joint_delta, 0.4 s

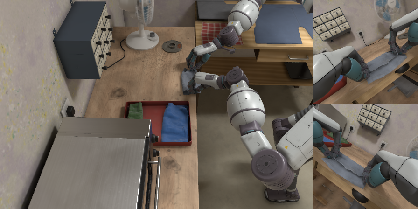R joints 76 71 -79 127 -2 -38 86, 644 -217 841, 38 22 -90, 88 20 42, 0, tips 21 53 151, 30 68 154, 6 65 152. L joints 78 38 -82 126 -3 -71 83, 638 -47 845, 37 -21 -90, -90 18 -41, 0, tips 22 -49 154, 29 -66 155, 6 -60 154. Torso joints 435. Base. Camera 700 985 1855, 9 -67 -74, -100 -9 -4

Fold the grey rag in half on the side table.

R492503507505484501512500t502515494i500487495m499498499 L493502500506478501505500t502475490i499517493m500506497
